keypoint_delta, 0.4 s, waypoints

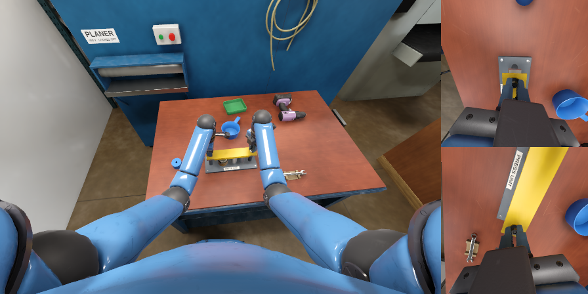R 173 715 487, 0 100 0, -61 0 80, 12. L -56 715 462, 1 100 0, 5 0 100, 12. Base. Head 0 55. Camera 845, 0 82 57, 100 0 0

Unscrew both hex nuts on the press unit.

R499500500526500507478501494 L500500500475501510521501491 B500500500
